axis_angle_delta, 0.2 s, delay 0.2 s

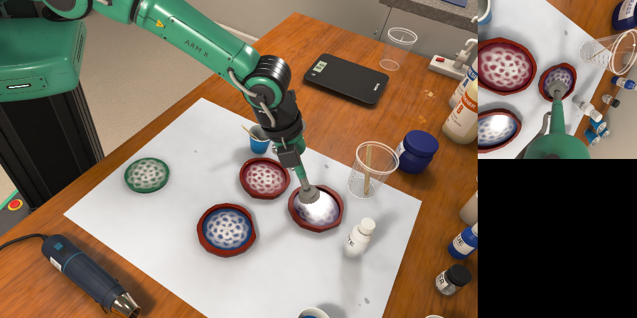R 394 649 42, 20 39 -90, 25 87 43, 40. Camera 770 396 615, -64 17 -75, 19 98 6

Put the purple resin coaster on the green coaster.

position: 0.5 1.8 -3.3; rotation: 0.81 -0.46 0.35 1.3
